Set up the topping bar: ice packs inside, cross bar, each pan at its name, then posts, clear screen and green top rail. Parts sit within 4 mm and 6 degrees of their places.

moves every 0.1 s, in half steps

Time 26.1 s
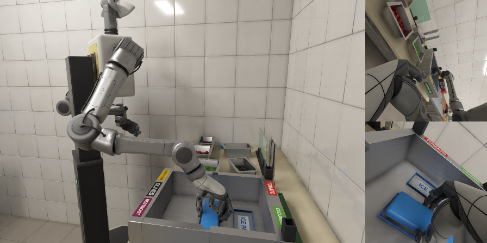C512 R523613422491600502598509480050t513515634i526581635m507581635r489547560e418547442 L424568556494477403411457516104t509510633i525388635m506387635r489387631e318549610

Rt500501500i500500501m500499500
Rt500499500i500501500m500501500
hold
Ri500501500m500501500
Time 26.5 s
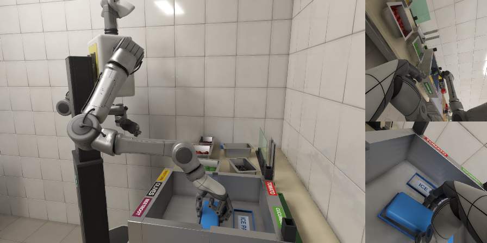C512 R523613422491600502598509480054t512512634i526582636m507582635r489547560e418547442 L424568557494477403411457516104t509510633i525388635m506387635r489387631e318549610

Rt500501500i500502500m500501500
Rt499497500i500505500m500506500
Ri500507500m500507500r500498505
Rt500498500
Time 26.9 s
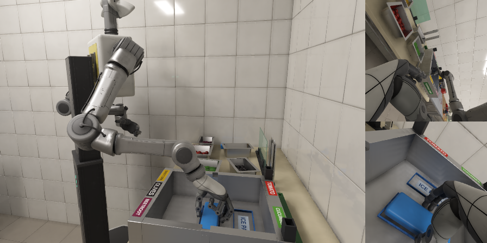C512 R523613422491600502598509480061t512510634i526587636m507588635r489546561e418547442 L424568556494477403411457516104t509510633i525388635m506387635r489387631e318549610

Rt500501500r500499506
R500488502t500502500r500499506
R500468502t500502500r500499505
R498464502r500499504
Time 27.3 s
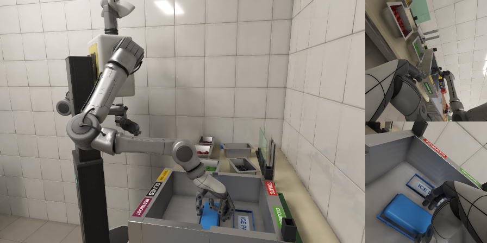C512 R523611422491600502598509480062t512511634i526590636m507590635r489544569e418546441 L424568556494477403411457516104t509510633i525388635m506387635r489387631e318549610

R498478502t500501500r500499502
hold
hold
R500500502
hold
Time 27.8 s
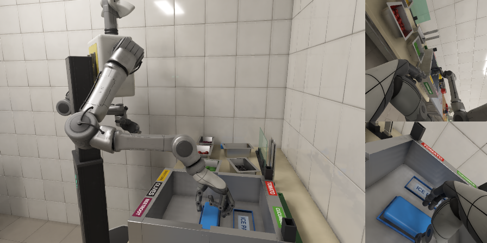C512 R523608422491600502598509480062t512512634i526590636m507590635r489543571e417545440 L424568556494477403411457516104t509510633i525388635m506387635r489387631e318549610

hold
R500500502
hold
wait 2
R498482502500502498500
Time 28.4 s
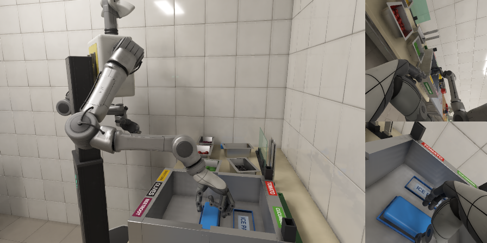C512 R523608422491600502598509480062t512512634i526590636m507590635r489543571e417545440 L424568556494477403411457516104t509510633i525388635m506387635r489387631e318549610

R498468502499502496500t500498500i499502500m500502500
R497464505499502490500t500497500i499503500m500503500
R497472507498500484500
R497494507498500486500
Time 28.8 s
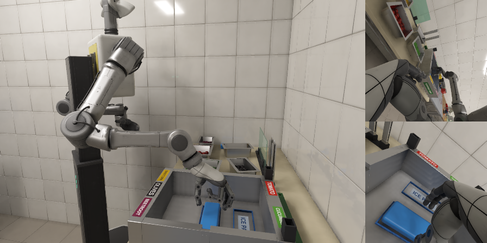C512 R523602423499600501598501479067t512509634i525592636m507592635r489543571e413545441 L424568556494477403411457516104t509510633i525388635m506387635r489387631e318549610

R497514505
R500516502
hold
hold
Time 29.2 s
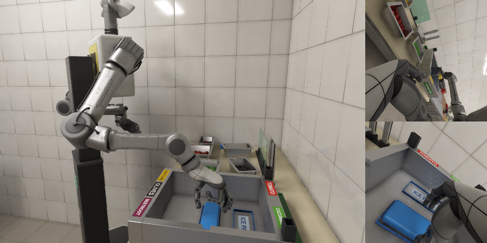C512 R523605423500600501598500479067t512509634i525592636m507593635r489543571e412546443 L424568556494477403411457516104t509510633i525388635m506387635r489387631e318549610

hold
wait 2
R501510504
R501522504
R500532502
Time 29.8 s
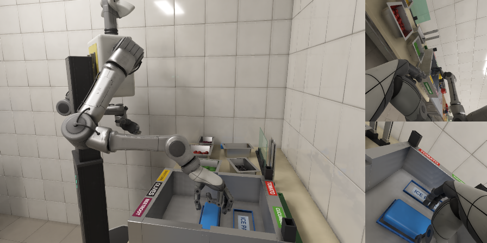C512 R523607423500600501598500479067t512509634i525592636m507593635r489543571e413547444 L424568556494477403411457516104t509510633i525388635m506387635r489387631e318549610

R500534502498502500500t500502500i500499500m500498500
R500530502t501505500i500496500m500495500
R500524502
R500516502t501505500i500496500m500495500
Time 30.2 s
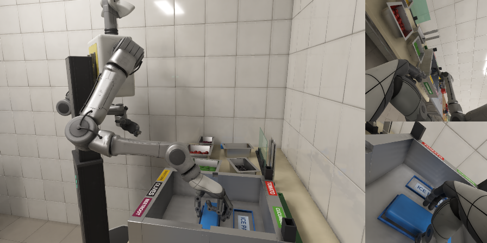C512 R523613423500600500598500478060t512512634i525589636m507589635r489543571e414550447 L424568557494477403411457516104t509510633i525388635m506387635r489387631e318549610

R500508502t500499500i500495500m500495500
R500502502t500499500m500495500
Ri500495500m500495500
Ri500495500m500495500
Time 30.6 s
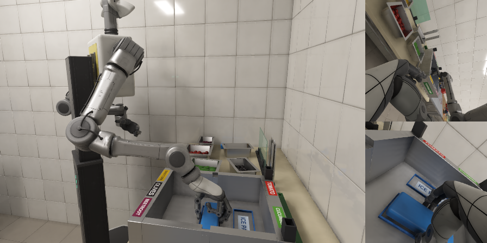C512 R523615423500600500598500478055t512512634i525584636m507583635r489543571e414550447 L424568556494477403411457516104t509510633i525388635m506387635r489387631e318549610

Ri500495500m500500501
Ri500494500m500501500
Rt500502500i500499500m500499500
Rt501511499i500496499m500495498r500500499
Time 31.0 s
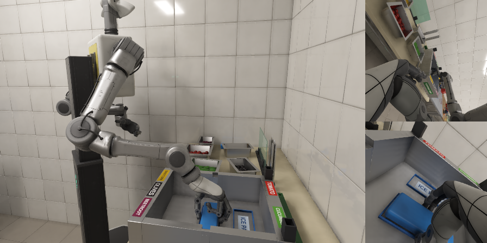C512 R523615423500600500598500478054t512511634i525580636m507582636r489543571e414550447 L424568557494477403411457516104t509510633i525388635m506387635r489387631e318549610

Rt501519498i500493498m500491498r500500497
R500494502t502524497i499489498m500489497
R500480502t501522497r500500497
R500460500t502523497i499488498m499488497r500500497
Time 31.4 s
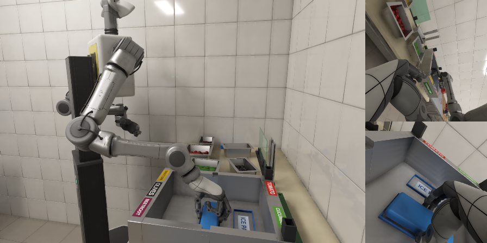C512 R523614423500600500598500478050t513514634i526580635m507580635r489543569e414550447 L424568556494477403411457516104t509510633i525388635m506387635r489387631e318549610

R498448498500498500500t502523496r500500497
R495446497t502523496r500500497
R495474497t502524496r500501497
R498504498t502524497r500501497
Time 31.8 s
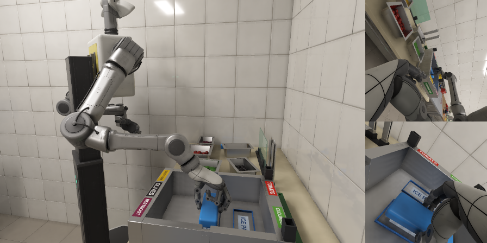C512 R522605422500600500598500479049t513514634i526579636m507580635r489544564e412546443 L424568556494477403411457516104t509510633i525388635m506387635r489387631e318549610

R498514502t502523497r500501497
Rt502523497
Rt502524496r500501498
Rt502524496
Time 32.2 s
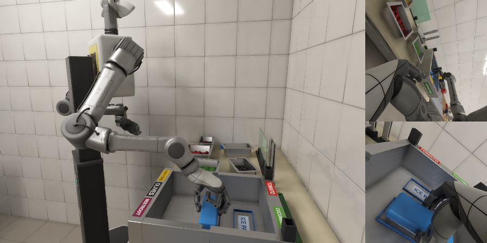C512 R522607422500600500598500479050t513514634i526579636m507580635r489545561e412547444 L424568556494477403411457516104t509510633i525388635m506387635r489387631e318549610

Rt502524496r500502499
Rt502524496
R502504502t502524496
R504520501500496500500t502524496
R504530501t502524496
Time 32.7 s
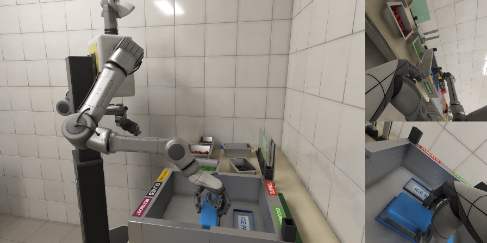C512 R522609422500600500598500480050t513514634i526579636m507580635r489547560e413547444 L424568556494477403411457516104t509510633i525388635m506387635r489387631e318549610

R504530499500496500500t502524496
R504522501500496500500t502524496
Rt502524496m500489497
Rt502525496m500491498
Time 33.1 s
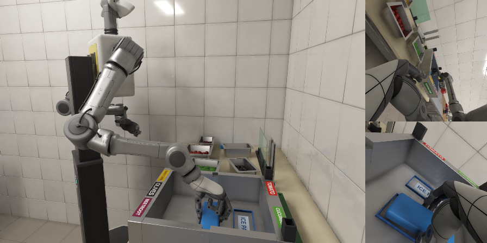C512 R523613422501600500598499483049t512513634i526578635m507579634r489547560e414547444 L424568557494477403411457516104t509510633i525388635m506387635r489387631e318549610

Rt502525496
Rt502525496
R502498502500500500500t502525496
Rt502525496
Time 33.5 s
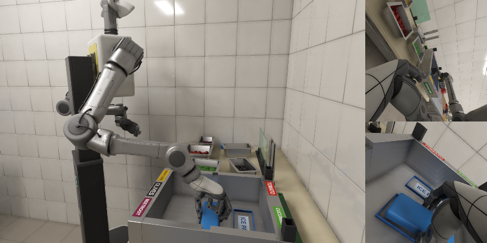C512 R523613421501600500598499483050t512513634i526578635m507579635r489547560e414548444 L424568557494477403411457516104t509510633i525388635m506387635r489387631e318549610

Rt502525496
Rt502525497
Rt502525497
R500498502t502525496i498489498
Rt502525496
Rt502525496
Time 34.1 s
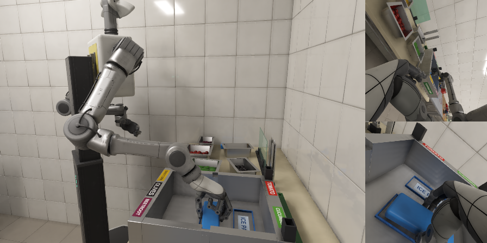C512 R523613421501600500598499483050t512513634i525579635m507579635r489547560e414547444 L424568556494477403411457516104t509510633i525388635m506387635r489387631e318549610

Rt502524496
R500496502t502524496
Rt502524496
R500498502t502524496
Rt502524496
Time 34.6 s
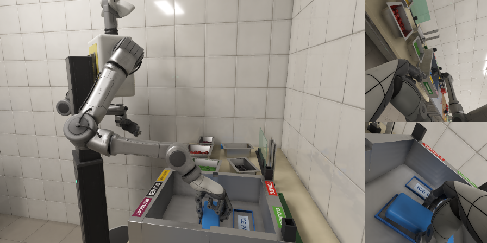C512 R523613421501600500598499483050t513514634i525579636m507580635r489547560e414547444 L424568556494477403411457516104t509510633i525388635m506387635r489387631e318549610

Rt502522497i499490498
Rt501510499i500495499m500496499
Rt500499500i500501500m500500501
Rm500501500
hold
R500500502t500501500i500501500m500501499
Rt500499500i500502500m500502500
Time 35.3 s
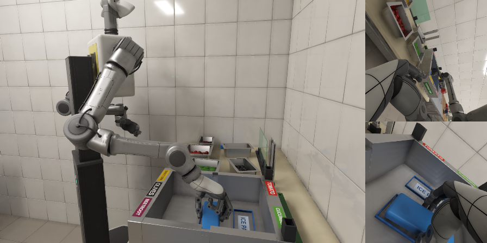C512 R523613421501600500598499483054t512511634i525580636m507581635r489547560e414547444 L424568556494477403411457516104t509510633i525388635m506387635r489387631e318549610

Rt499496500i500506500m500506500r500499502
Ri500509500m500508500r500498505
Ri500507500r500499506
Rt500501500r500499506
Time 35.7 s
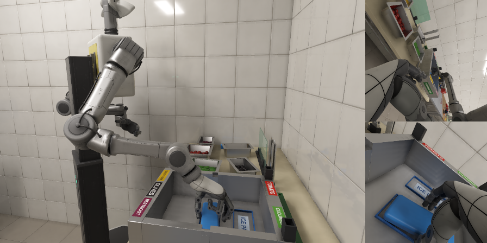C512 R523613422501600500598499483065t511507634i526589636m507589635r489545565e414547444 L424568556494477403411457516104t509510633i525388635m506387635r489387631e318549610

R498488502500500502500t500503500r500499505
R498476502r500498504
R498476502t500503500r500499503
hold
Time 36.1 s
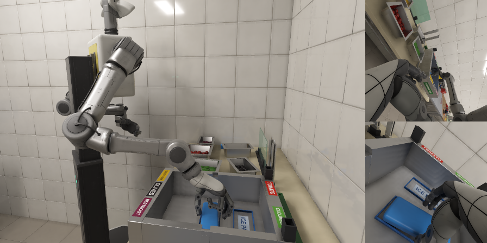C512 R523610422500600500598500482064t512509634i526590636m507590635r489543570e414546443 L424568556494477403411457516104t509510633i525388635m506387635r489387631e318549610

hold
Rt500502500
hold
R500486502
R500470502498498500500t500499500i500502500m499502500
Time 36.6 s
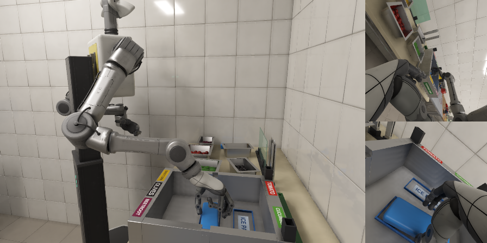C512 R523609422500600500598500483062t512511634i526590636m507590635r489544571e414546442 L424568556494477403411457516104t509510633i525388635m506387635r489387631e318549610

R500460500498496500500t500498500i500503500m499503500
R500462498496492501500
R500482498498492500500
R502508500t500499500
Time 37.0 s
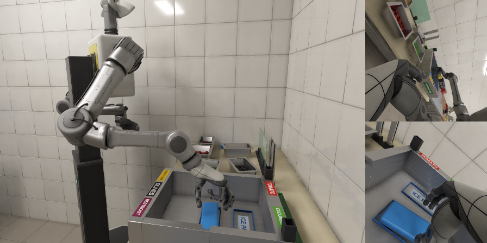C512 R523602421500600498599500487066t512510634i526592636m506592635r489544571e413542438 L424568556494477403411457516104t509510633i525388635m506387635r489387631e318549610

R500518502
hold
hold
hold
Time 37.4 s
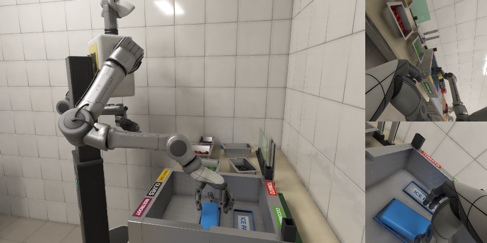C512 R523605421500600499599500488067t512509634i526592636m506592635r489544571e413542439 L424568556494477403411457516104t509510633i525388635m506387635r489387631e318549610

R500508502
R500520502502500500500
R500532502
R500536502t500501500i500499500m500498500
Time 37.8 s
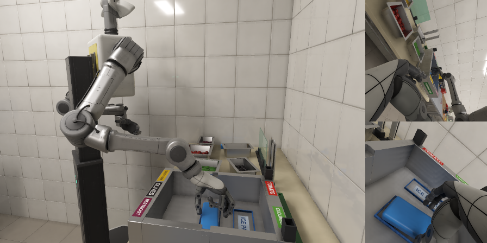C512 R523609421500600500599500487067t512509634i526592636m506592635r489544571e414543440 L424568556494477403411457516104t509510633i525388635m506387635r489387631e318549610

R500532502t501504500i500496500m500495500
R500524502500500500500t500500499
R500514502t500499500i500496500m500495500
R500508502i500495500m500495500
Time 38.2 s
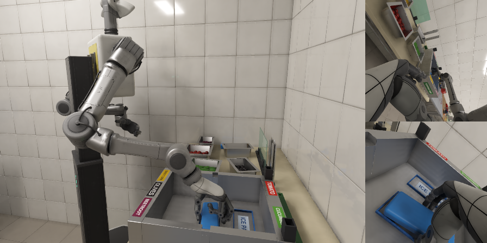C512 R523614421500600500599500488063t512508634i526588636m506586635r489544571e415545441 L424568556494477403411457516104t509510633i525388635m506387635r489387631e318549610

Ri500495500m500495500
Ri500495500m500495500
Ri500495500m500495500
Ri500494500m500495500
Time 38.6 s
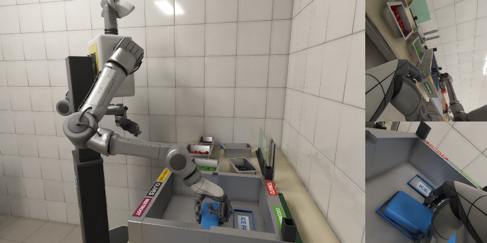C512 R523615421500600500599500488056t512508634i526581636m506580635r489544571e415546441 L424568556494477403411457516104t509510633i525388635m506387635r489387631e318549610

Ri500494500m500495500
Ri500494500m500499500
Ri500497500m500501500
Rt501510500i500496499m500497499r500500499
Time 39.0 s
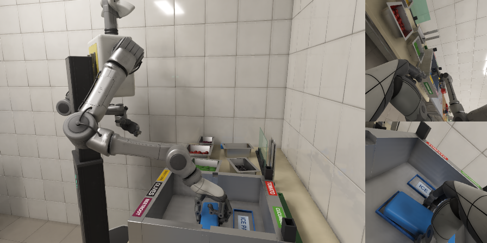C512 R523615421500600500599500488054t512508634i526577636m506578635r489544571e415546441 L424568556494477403411457516104t509510633i525388635m506387635r489387631e318549610

R498494502t501519499i499493498m500492498r500500497
R498478502500502500500t502524497i499489497m500490497
R498460502500504500500t501522497r500500497
R497448505500510500500t501524497i499486497m500488497r500500497
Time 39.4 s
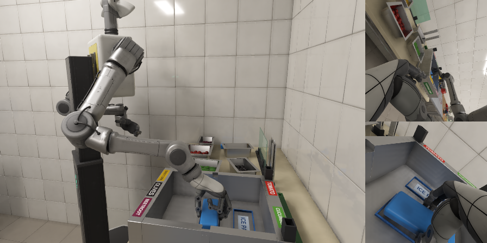C512 R523610421500600500599500485050t512511634i526577636m507577635r489544567e414545441 L424568556494477403411457516104t509510633i525388635m506387635r489387631e318549610

R495448505500514500500t501523497i498486497r500500497
R495476507500512500500t501523497r500501497
R497504505t501524497r500501497
R499514504t501524497r500501497
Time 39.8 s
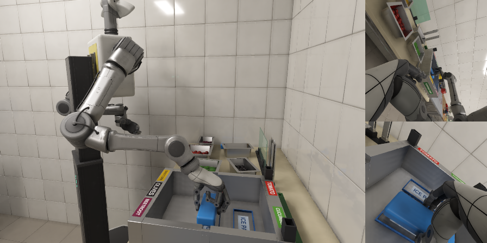C512 R522607422500600500598500479050t512510634i526576636m507576635r489545563e412546443 L424568557494477403411457516104t509510633i525388635m506387635r489387631e318549610

Rt501524497r500501497
R500498502t501524497
Rt501524497r500501498
Rt501524497r500501499
Rt501524497
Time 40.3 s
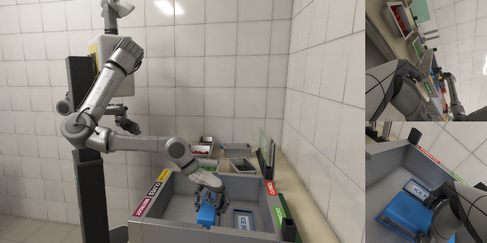C512 R522607422500600500598500479050t512510634i526576636m507576635r489546560e412546443 L424568556494477403411457516104t509510633i525388635m506387635r489387631e318549610

R502504502t501524497
R504518501500498500500t501524497
R506528501t501524497
R506528501t501524497
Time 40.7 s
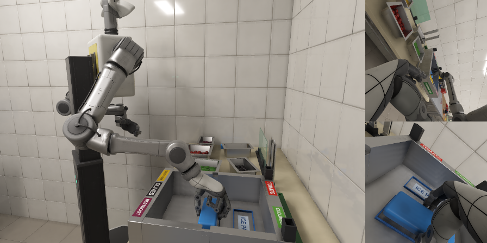C512 R523612422500600500598500480050t512510634i526576636m507576635r489546560e414547444 L424568556494477403411457516104t509510633i525388635m506387635r489387631e318549610

R505520503t502524497
R502508502t502524497
R500500502t502524497
Rt502524497i499487497
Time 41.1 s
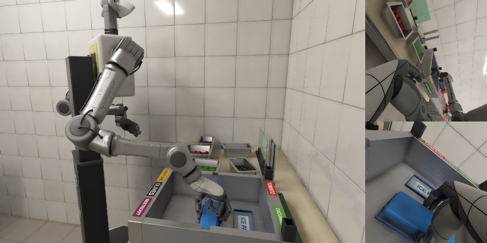C512 R523614422500600500598500480050t512510634i526576636m507576635r489546560e415548445 L424568556494477403411457516104t509510633i525388635m506387635r489387631e318549610

Rt502524497
Rt501512499i499494499m500494498
Rt500499500i499500500m500499500
Ri499501500m500501500
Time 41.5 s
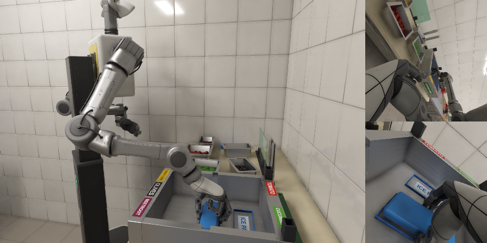C512 R524614422500600500598500480052t512508634i526577636m507577636r489546560e415549445 L424568556494477403411457516104t509510633i525388635m506387635r489387631e318549610

Ri500501500
Rt500501500i500501500m500501500
Rt500499500i500501500m500501500
Rt499496500i500505500m500505500
Rt499496500i500509500m500510500r500498505
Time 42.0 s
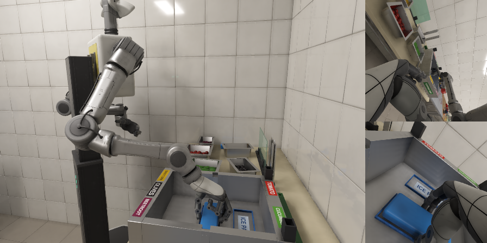C512 R523614422500600500598500480057t511507634i526580636m507579636r489546560e415548445 L424568556494477403411457516104t509510633i525388635m506387635r489387631e318549610

Rt500499500i500510500m500510500r500499506
Rt500502500r500499506
R500490502t501503500r500499506
R500470502t501504500
